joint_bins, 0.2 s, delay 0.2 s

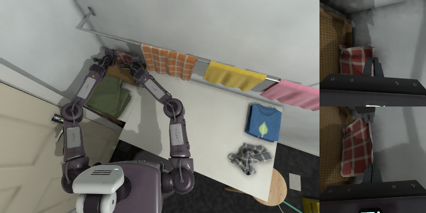R joints 90 1 -102 45 -22 -23 38, 830 54 152, 89 22 -41, 45 -18 88, 3. L joints 96 17 -122 38 -17 1 24, 888 196 150, 87 -13 -47, 45 -19 88, 5. Torso joints 621. Base. Camera 168 -196 988, 32 8 -94, -1 -100 -9

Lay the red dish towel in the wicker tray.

125 130 139 135 112 130 137 4 133 132 125 138 111 133 126 16 128 128 128 128
